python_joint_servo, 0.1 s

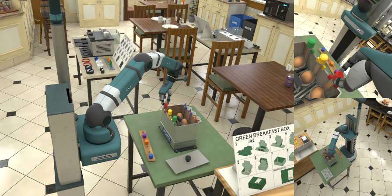R joints -32 55 61 102 -165, 509 250 222, 5 -15 -99, -94 -34 0, 8, tips 15 30 124, 16 61 126, 7 45 63. Torso joints 677. Base. Camera -90 -942 1033, 32 80 -51, 94 -34 5
arm.servo_j([-0.553, 0.955, 1.068, 1.780, -2.878])
arm.gripper.move(0.008)
arm.move_thumb(0.015, 0.030, 0.124)
arm.move_index(0.016, 0.061, 0.126)
arm.move_middle(0.007, 0.045, 0.063)
torso.move(0.677)
base.move(0.000, 0.000, 0.000)

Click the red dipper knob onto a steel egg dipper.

arm.servo_j([-0.552, 0.970, 1.070, 1.763, -2.879])
arm.gripper.move(0.000)
arm.move_thumb(0.021, 0.069, 0.105)
arm.move_index(0.023, 0.024, 0.105)
arm.move_middle(0.007, 0.044, 0.063)
